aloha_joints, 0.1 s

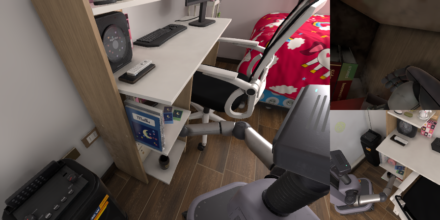R joints 86 7 76 70 25 41 -65, 649 161 149, 33 47 -82, 94 -9 32, 48, tips 13 9 105, 18 69 105, 3 70 105, -10 70 102. Torso joints 131. Camera 12 315 903, 71 -21 -67, -31 -95 -3
[1.497, 0.117, 1.319, 1.219, 0.438, 0.716, -1.142, 0.59, 0.013, 0.009, 0.105, 0.018, 0.069, 0.105, 0.003, 0.070, 0.105, -0.010, 0.070, 0.102, 0.131]

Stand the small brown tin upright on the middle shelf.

[1.484, 0.111, 1.314, 1.189, 0.428, 0.693, -1.140, 0.60, 0.013, 0.009, 0.105, 0.018, 0.070, 0.105, 0.003, 0.070, 0.105, -0.010, 0.070, 0.102, 0.131]
